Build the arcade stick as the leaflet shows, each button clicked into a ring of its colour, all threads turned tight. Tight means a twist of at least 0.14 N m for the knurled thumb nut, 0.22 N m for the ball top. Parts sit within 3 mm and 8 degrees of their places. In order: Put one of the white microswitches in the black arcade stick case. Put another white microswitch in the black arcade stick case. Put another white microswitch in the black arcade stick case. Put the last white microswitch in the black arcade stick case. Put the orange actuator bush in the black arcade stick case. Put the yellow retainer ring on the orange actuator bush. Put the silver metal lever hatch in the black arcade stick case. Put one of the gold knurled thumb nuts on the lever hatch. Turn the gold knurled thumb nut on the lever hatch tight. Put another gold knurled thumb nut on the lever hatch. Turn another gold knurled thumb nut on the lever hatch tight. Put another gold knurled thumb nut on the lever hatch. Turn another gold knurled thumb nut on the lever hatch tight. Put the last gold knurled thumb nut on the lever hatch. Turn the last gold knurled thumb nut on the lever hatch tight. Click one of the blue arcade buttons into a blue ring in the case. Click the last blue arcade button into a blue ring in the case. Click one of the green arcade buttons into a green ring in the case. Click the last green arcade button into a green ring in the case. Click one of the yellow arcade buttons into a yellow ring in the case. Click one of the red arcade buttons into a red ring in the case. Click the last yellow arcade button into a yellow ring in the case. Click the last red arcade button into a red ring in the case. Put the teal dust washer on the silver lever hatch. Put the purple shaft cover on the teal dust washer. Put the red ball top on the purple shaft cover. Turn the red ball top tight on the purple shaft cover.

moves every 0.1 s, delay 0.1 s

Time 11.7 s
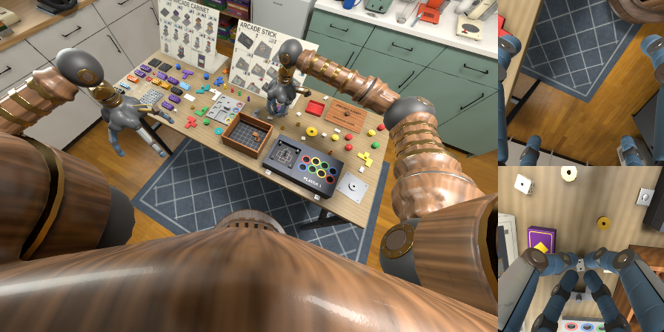C566 R536663399500600499412500453019t500481679i519500679m500519679r481500679e618596335 L403638343500600500570500428196t500610679i610500679m500390679r390500679e338580266

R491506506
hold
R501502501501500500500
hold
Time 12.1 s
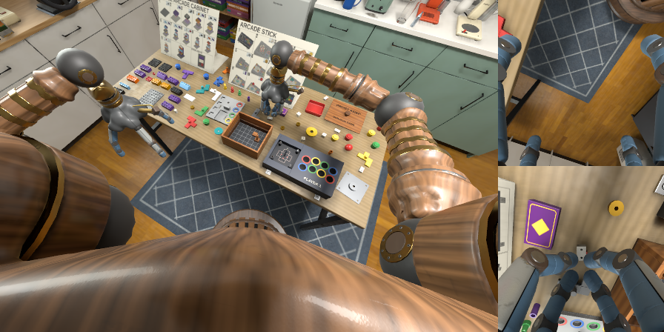C566 R532664401500600500416500446019t500481679i519500679m500519679r481500679e616596337 L403638343500600500570500428196t500610679i610500679m500390679r390500679e338581266

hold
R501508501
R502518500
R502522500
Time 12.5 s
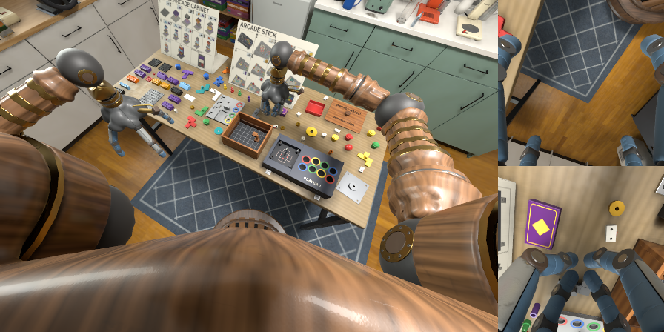C566 R532666401500600500416500446019t500481679i519500679m500519679r481500679e615598336 L403638344500600500570500428196t500610679i610500679m500390679r390500679e337581267

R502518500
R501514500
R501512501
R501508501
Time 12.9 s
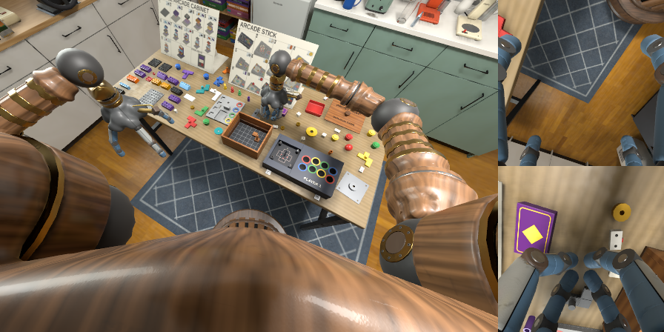C566 R533673401500600500416500446019t500481679i519500679m500519679r481500679e615601335 L403638344500600500570500428196t500610679i610500679m500390679r390500679e337581266

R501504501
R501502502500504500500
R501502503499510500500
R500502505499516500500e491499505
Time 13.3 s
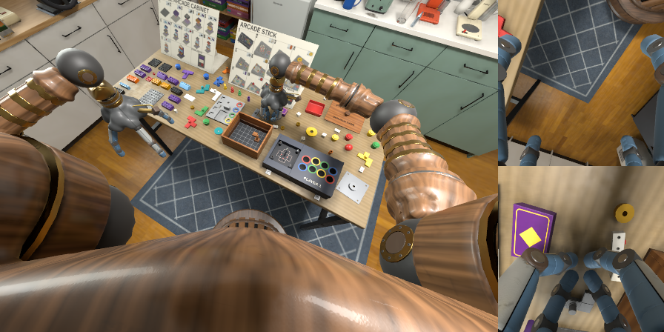C566 R533674401500600500413500450019t500481679i519500679m500519679r481500679e614602335 L403638344500600500570500428196t500610679i610500679m500390679r390500679e337581266

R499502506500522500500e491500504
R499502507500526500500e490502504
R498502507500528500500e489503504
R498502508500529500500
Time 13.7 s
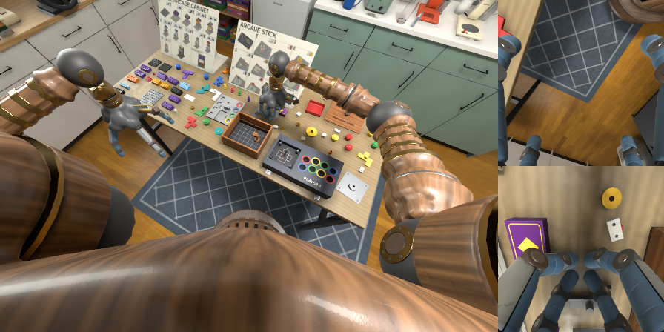C566 R532674403500600500402500483019t500481679i519500679m500519679r481500679e611603336 L403638344500600500570500428196t500610679i610500679m500390679r390500679e337581266

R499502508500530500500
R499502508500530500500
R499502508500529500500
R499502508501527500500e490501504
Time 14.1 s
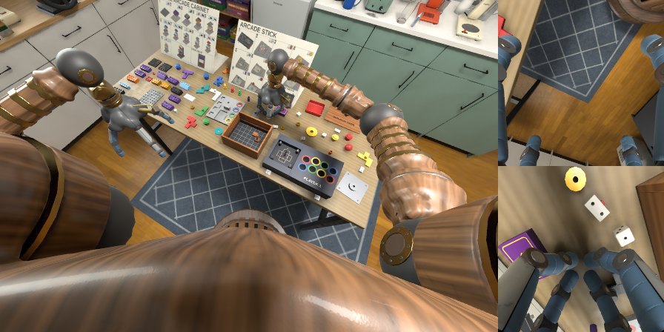C566 R531674407500600499404500528019t500481679i519500679m500519679r481500679e608607336 L403638344500600500570500428196t500610679i610500679m500390679r390500679e337581266

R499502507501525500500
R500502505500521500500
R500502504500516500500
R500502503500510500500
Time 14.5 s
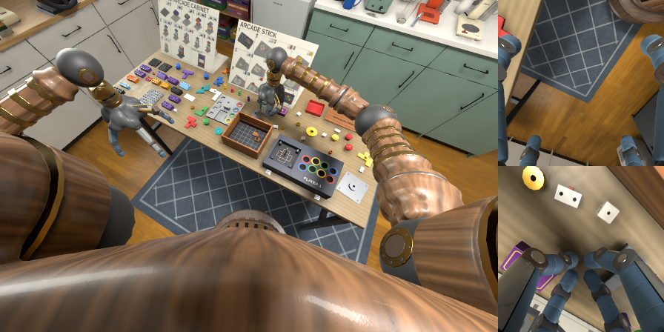C566 R530674409500600500418500557019t500481679i519500679m500519679r481500679e606608336 L403638343500600500570500428196t500610679i610500679m500390679r390500679e338581266

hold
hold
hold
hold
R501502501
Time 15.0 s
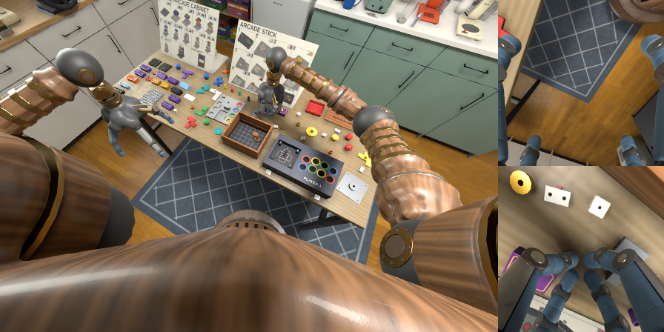C566 R530674409500600500423500564019t500481679i519500679m500519679r481500679e605608336 L403638343500600500570500428196t500610679i610500679m500390679r390500679e337581266

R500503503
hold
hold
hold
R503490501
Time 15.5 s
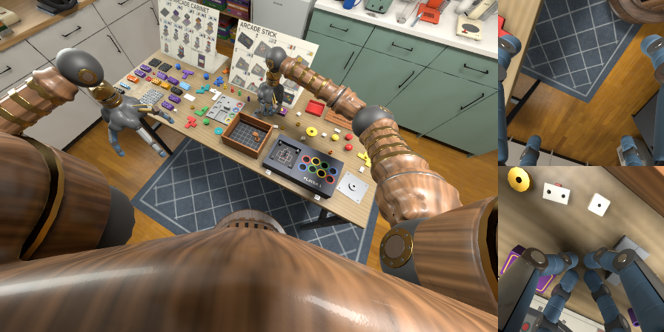C566 R530674410500600500423500564019t500481679i519500679m500519679r481500679e605608336 L403638343500600500570500428196t500610679i610500679m500390679r390500679e338581266

R506478501500499500500
R519473499500495500500e513484502
R533477497500491500500e524484497
R551484497500487500500e534487489
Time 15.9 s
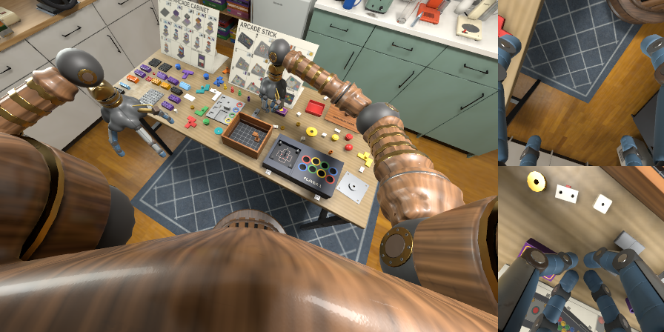C566 R533666410500600500421500561019t500481679i519500679m500519679r481500679e608605336 L403638343500600500570500428196t500610679i610500679m500390679r390500679e338581266

R563492498499485501500e538491483
R568496505499485501500e535491483
R568497512499485500500e528487488
R565497522499485499500e519482494
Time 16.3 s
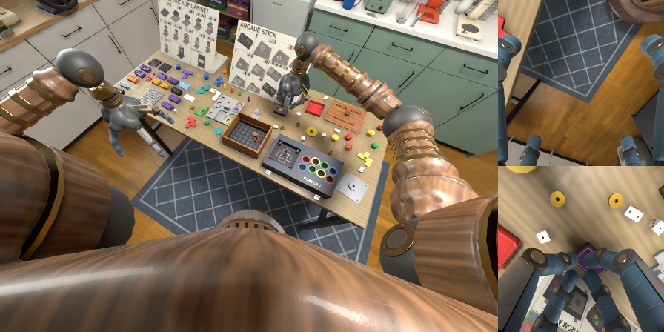C566 R561660410499600501409499541019t500481679i519500679m500519679r481500679e628600327 L403638344500600500570500428196t500610679i610500679m500390679r390500679e337581266

R563497529500487500500e511480501
R561498534500488500500e504480505
R561499536500489499500e498480509
R559498537501490499500e494479512
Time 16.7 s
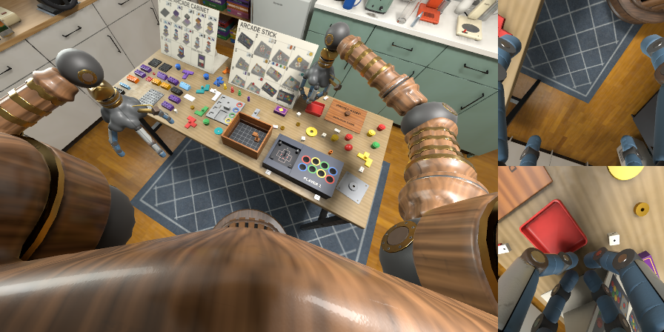C566 R589659422499600499402499522019t500481679i519500679m500519679r481500679e631592328 L402638344500600500570500428196t500610679i610500679m500390679r390500679e337581266

R556499535501491499500e490479514
R549503530501492499500
R539508525501493499500
R523517515
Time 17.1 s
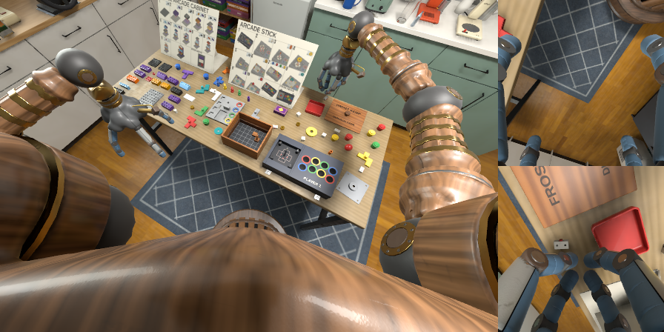C566 R611658436499600499400499508019t500481679i519500679m500519679r481500679e625586335 L402638343500600500570500428196t500610679i610500679m500390679r390500679e337581266

R509522507
R501517503
hold
hold
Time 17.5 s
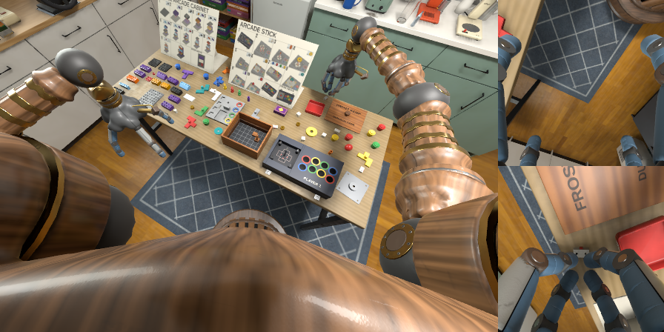C566 R615664438500600500400500506019t500481679i519500679m500519679r481500679e622588335 L402638343500600500570500428196t500610679i610500679m500390679r390500679e337581266

hold
hold
hold
R501503502
hold
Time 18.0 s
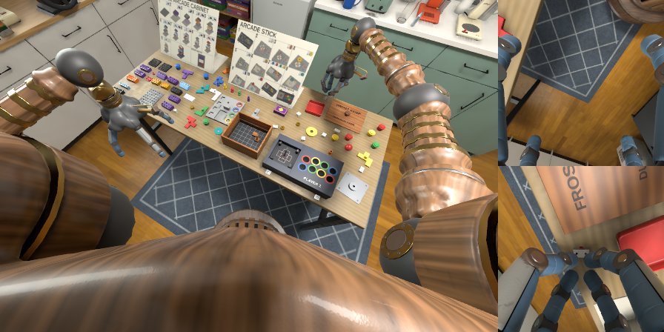C566 R615664438500600500400500507019t500481679i519500679m500519679r481500679e622588335 L402638343500600500570500428196t500610679i610500679m500390679r390500679e337581266

R500503502
hold
hold
hold
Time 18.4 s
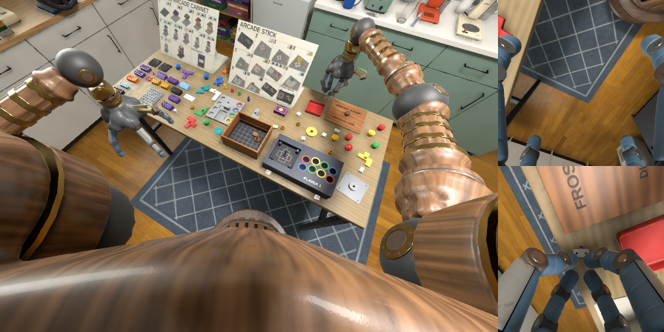C566 R615664439500600500400500507019t500481679i519500679m500519679r481500679e622588336 L402638343500600500570500428196t500610679i610500679m500390679r390500679e337581266

R502512501
R502522501
R501523501
R501517501
R501513501
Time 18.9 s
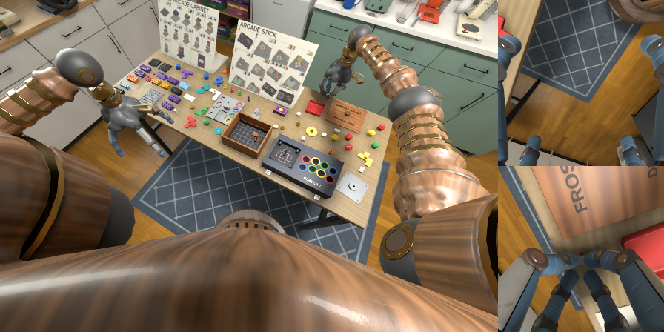C566 R615671438500600500400500507019t500481679i519500679m500519679r481500679e620591336 L402638343500600500570500428196t500610679i610500679m500390679r390500679e337581266

R501511501
R501507502
R501504502500499500500
R501504502500494500500r499500500
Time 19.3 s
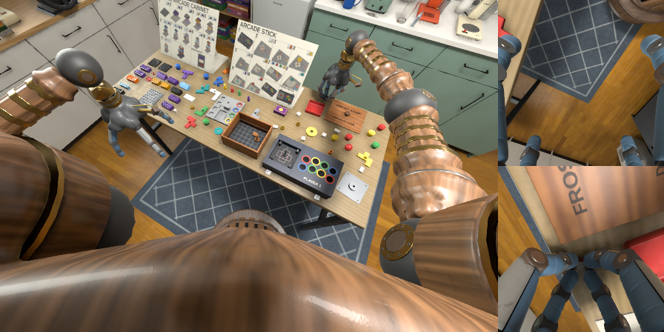C566 R615674438500600500400500506019t500481679i519500679m500519679r481500679e619592336 L402638343500600500570500428196t500610679i610500679m500390679r390500679e337581266

R502504501500489500500
R502503501500483500500
R501503501500479500500e503494502
R501504502499475500500
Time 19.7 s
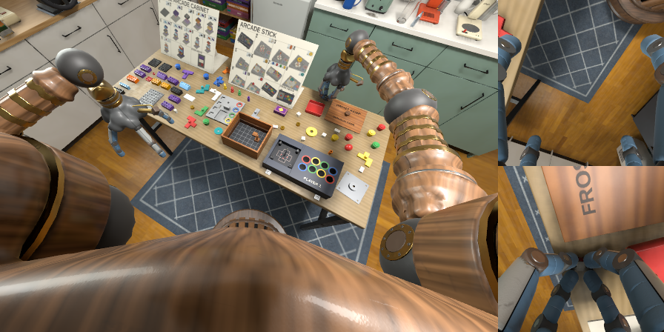C566 R615674438500600500401500487019t500481679i519500679m500519679r481500679e620591336 L403638343500600500570500428196t500610679i610500679m500390679r390500679e337581266

R501503501499474500500
R501503501500475500500t500500499
R502504501500478500500
R502504501500484501500m501501500
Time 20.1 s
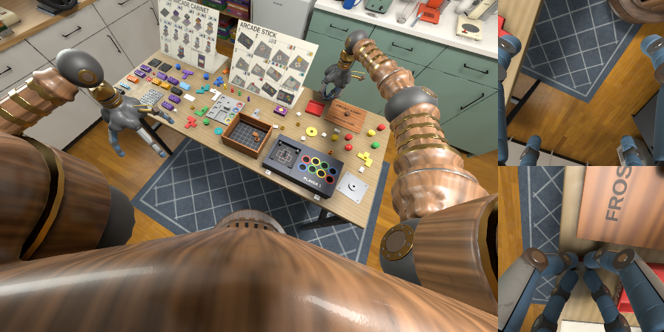C566 R615674438500600500413500451019t500481679i519500679m499519679r481500679e619591336 L403638343500600500570500428196t500610679i610500679m500390679r390500679e337581266

R501503501500489501500
R501503501500494500500
hold
Rt500500501
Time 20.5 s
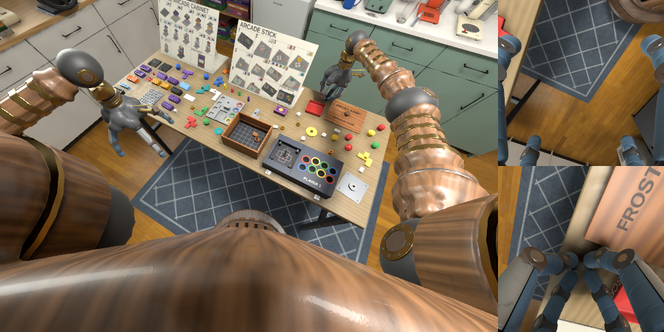C566 R615674438500600500421500439019t500481678i519500679m500519679r481500679e620591336 L403638343500600500570500428196t500610679i610500679m500390679r390500679e337581266

Rm501500501
hold
Rr500499500
hold
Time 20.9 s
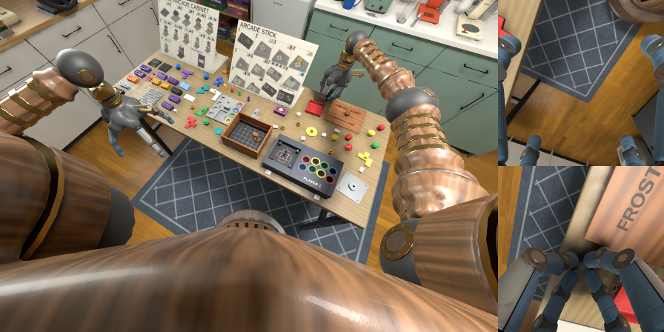C566 R615674438500600500421500439019t500481679i519500679m500519679r481500679e620591336 L403638343500600500570500428196t500610679i610500679m500390679r390500679e337581266

Ri501501500
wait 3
R501502502
R502492501
R502481498
R502476488500504500500i499500500e527489487
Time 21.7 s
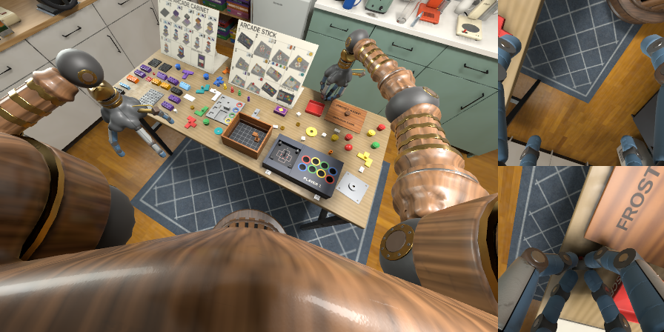C566 R615673438500600500421500439019t500481679i520501679m501519679r481500679e620590336 L403638343500600500570500428196t500610679i610500679m500390679r390500679e337581266

R502480478500511500500m499500499e534496480
R504489475499523501500e529507477
R503498477499535501500e521512479
R503503475499540501500e520514478
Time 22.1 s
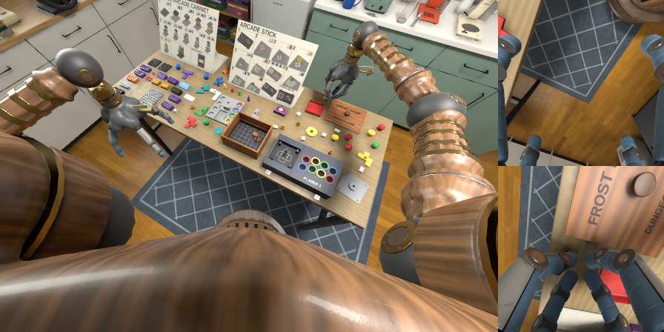C566 R616663430501600501411501454019t500481679i519501679m500519679r481499679e633590328 L402638343500600500570500428196t500610679i610500679m500390679r390500679e337581266

R503504469499541501500r500501500e523516472
R504504463499541501500e524518469
R504504461499541501500e522518468
R504504461499541501500e518521468
